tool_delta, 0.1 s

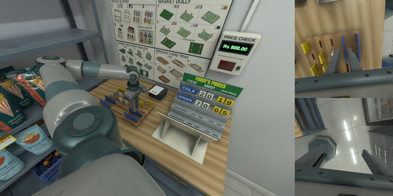R 552 289 -196, 0 100 0, 54 0 -84, 128. L -79 556 540, 0 100 -1, -54 0 -84, 27. Base. Head 57 41. Camera 640, 0 65 76, 100 0 0

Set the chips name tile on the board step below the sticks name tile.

R501500500 L495502506500500500500 B500500500
